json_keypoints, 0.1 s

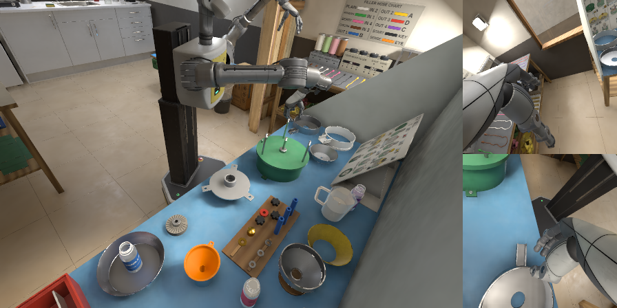R 545 93 862, 34 11 -93, -88 -32 -35, 28, tips 15 28 134, 26 73 135, 7 73 135, -11 43 71. L 385 555 1197, 0 0 -100, -100 0 0, 104, tips 9 10 133, 25 -112 135, 7 -113 135, -11 -113 131. Base. Camera 473 -1026 1464, -18 74 -65, 95 29 7
{"right": {"points": [505.2, 79.3, 974.1, 566.8, 100.7, 870.5, 524.2, 85.4, 853.3], "thumb": [14.9, 28.3, 133.9], "index": [25.5, 72.8, 135.2], "middle": [6.7, 73.0, 135.5], "ring": [-10.7, 43.3, 71.3]}, "left": {"points": [385.2, 555.4, 1316.7, 323.1, 555.2, 1196.8, 446.8, 555.2, 1196.6], "thumb": [8.8, 9.9, 133.1], "index": [24.9, -112.4, 134.9], "middle": [6.5, -112.6, 135.3], "ring": [-11.3, -113.3, 131.3]}, "base": [0.0, 0.0, 0.000]}

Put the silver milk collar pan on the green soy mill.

{"right": {"points": [505.8, 86.5, 986.1, 567.4, 108.0, 882.5, 524.8, 92.6, 865.3], "thumb": [15.0, 28.0, 133.9], "index": [25.5, 73.0, 135.2], "middle": [6.9, 73.2, 135.2], "ring": [-11.3, 43.3, 71.5]}, "left": {"points": [385.1, 555.3, 1316.7, 323.2, 555.1, 1196.8, 446.9, 555.1, 1196.6]}, "base": [0.0, -0.1, 0.000]}
